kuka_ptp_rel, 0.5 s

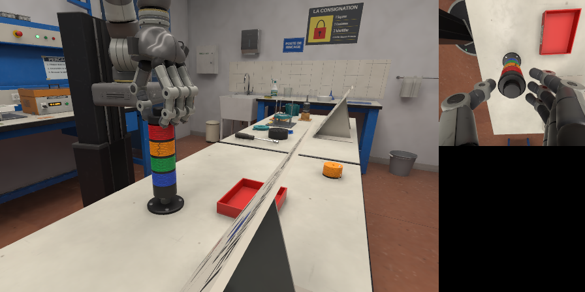R joints 80 20 32 115 -29 57 -33, 351 -372 1105, 0 0 -100, 93 -38 0, 66, tips 0 -46 176, 30 43 178, 0 44 178, -30 43 178. Torso joints 873. Base. Camera 589 -864 1191, -19 94 -29, 98 20 1

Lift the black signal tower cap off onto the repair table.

PTP_REL {A1 -8.77, A2 -1.55, A3 -10.19, A4 -0.08, A5 5.01, A6 -0.48, A7 52.83}
GRIP(66.3)
